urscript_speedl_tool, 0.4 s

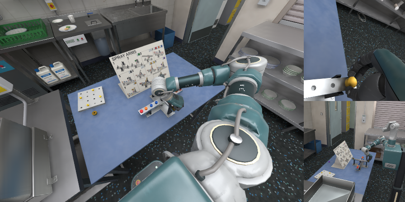R 136 534 335, 0 100 0, 100 0 0, 16, tips 14 31 124, 24 62 125, 6 63 125, -9 40 58, -21 40 53. Base. Head -35 54. Camera 648, 0 81 58, 100 0 0

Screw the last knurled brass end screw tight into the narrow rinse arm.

speedl(in_tool([0.000, 0.000, -0.001, 0.00, 0.00, 2.03]), a=5)
rq_move(252)
set_thumb([0.000, 0.000, 0.000])
set_index([0.000, 0.000, 0.000])
set_middle([0.000, 0.000, 0.000])
set_ring([-0.002, 0.002, -0.004])
set_little([-0.001, 0.002, -0.004])
set_base([0.000, 0.000, 0.000])
set_head([0.00, 0.00])
